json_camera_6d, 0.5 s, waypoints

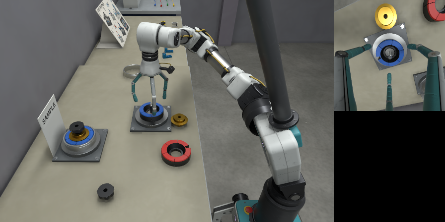R -63 -34 1029, -1 79 61, -76 40 -52, 124, tips 0 -68 200, 58 34 200, -61 35 200. Base. Camera 693, 0 -79 -62
{"arm": {"position": [-0.063, -0.034, 1.029], "rotation": [0.655, 0.469, -0.592, -0.756, 0.397, -0.521], "gripper": 0.124, "thumb": [0.000, -0.068, 0.200], "index": [0.058, 0.034, 0.200], "middle": [-0.061, 0.035, 0.200]}, "base": [0.000, 0.000, 0.000]}

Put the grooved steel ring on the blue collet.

{"arm": {"position": [-0.089, -0.119, 1.068], "rotation": [0.637, 0.625, -0.451, -0.727, 0.293, -0.621], "gripper": 0.145, "thumb": [0.000, -0.079, 0.199], "index": [0.068, 0.039, 0.200], "middle": [-0.069, 0.039, 0.199]}, "base": [0.000, 0.000, 0.000]}
